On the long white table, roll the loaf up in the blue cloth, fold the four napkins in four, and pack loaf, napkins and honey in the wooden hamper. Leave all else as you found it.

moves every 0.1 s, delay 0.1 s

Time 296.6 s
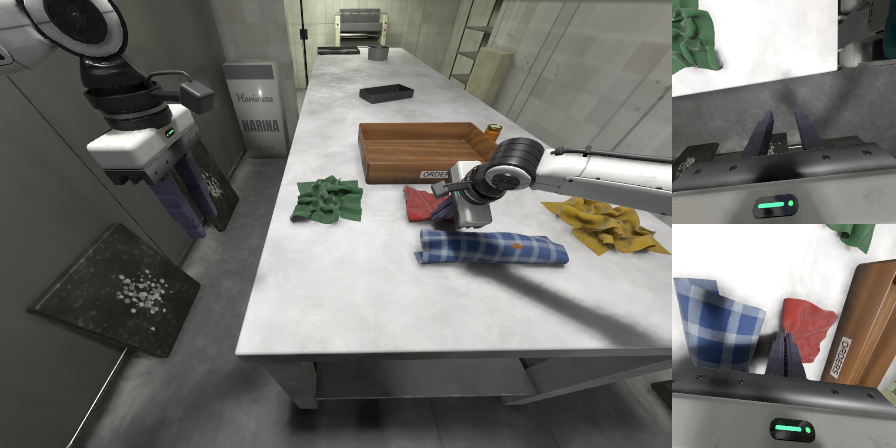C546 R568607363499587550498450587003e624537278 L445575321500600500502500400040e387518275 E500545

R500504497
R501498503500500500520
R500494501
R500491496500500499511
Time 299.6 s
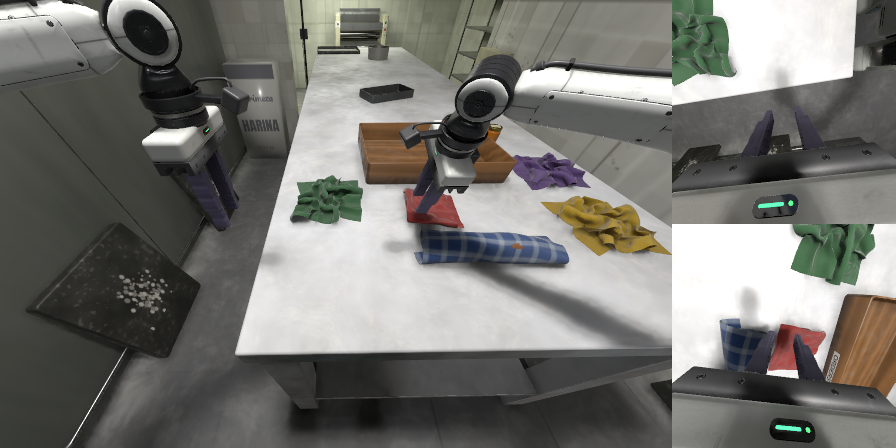C546 R550589356500595530501470595036e609525289 L452579333500600499502499400040e396518283 E500545

R477499505494502500500e474497515 L517510527
R477499505495502501500 L517510528
R477499505495502501500 L517509527500500500500
R477499505495502500500 L517509526
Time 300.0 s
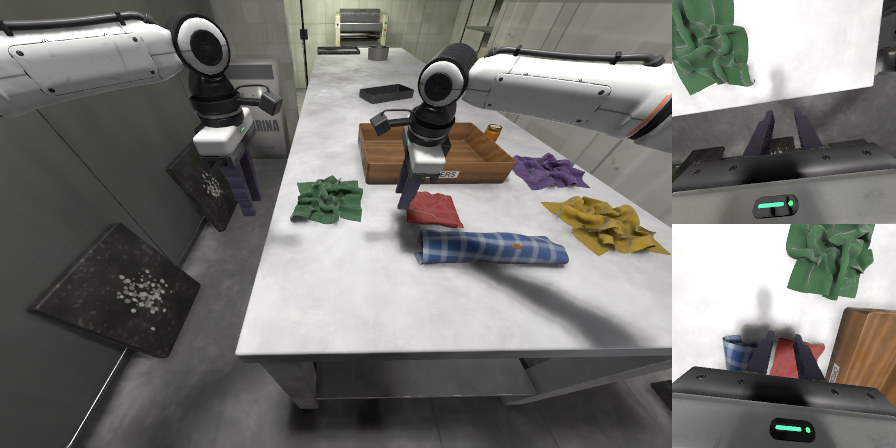C546 R540589358501598522504478597036e598524296 L460583345500600500502500400037e407520292 E500545

R477500505495502500500 L517510527
R477502506495502500500 L517511526
R479509510495503501500 L517515523
R480516513495504501500 L516519521
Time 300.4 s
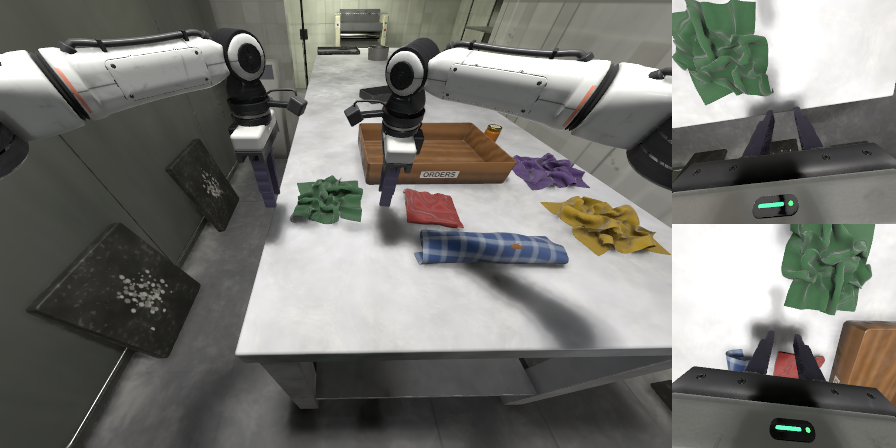C546 R530589361501599513507487599036e585525301 L467587356500600499502499400037e420524298 E500545

R480520514495505501500 L516521521
R479519515495505501500 L516521520
R481517514495505501500 L515519518
R482516513496504500500 L514518517
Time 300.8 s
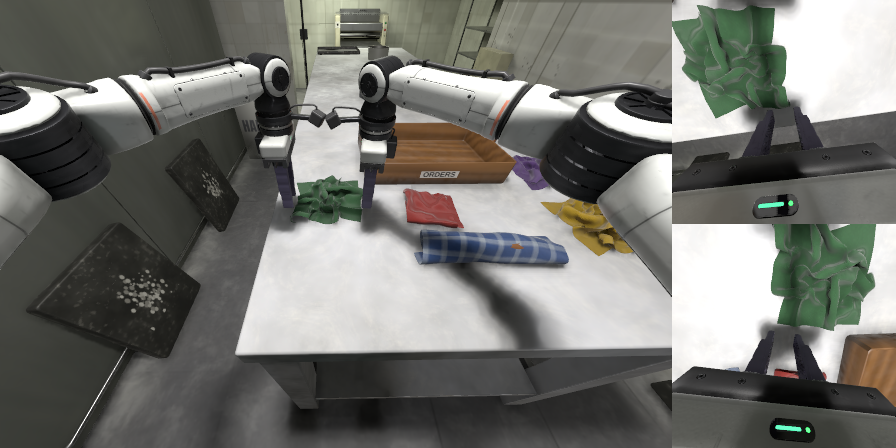C546 R521597366500600504514496599036e568532305 L474596365500600499502499400037e433530303 E500545

R487511509498503500500 L511513513
R495505504
hold
hold
